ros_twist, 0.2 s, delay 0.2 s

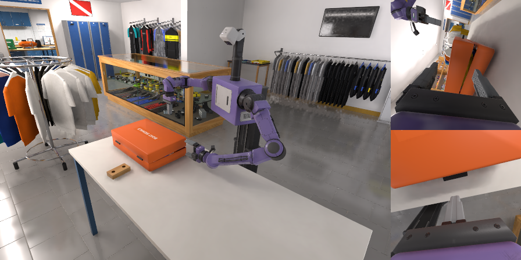R 416 -243 242, 0 0 -100, 34 -94 0, 0. L 401 84 116, 38 -93 0, -6 -2 -100, 84. Base. Camera 834 1196 776, -36 -84 -41, -92 39 2

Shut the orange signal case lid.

right_twist: {linear: {x: 0.005, y: 0.002, z: -0.005}, angular: {x: 0.00, y: 0.00, z: 0.00}}
right_gripper: {position: 0.000}
left_twist: {linear: {x: 0.000, y: 0.000, z: 0.000}, angular: {x: 0.00, y: 0.00, z: 0.00}}
left_gripper: {position: 0.084}
cmd_vel: {linear: {x: 0.000, y: 0.000}, angular: {z: 0.00}}
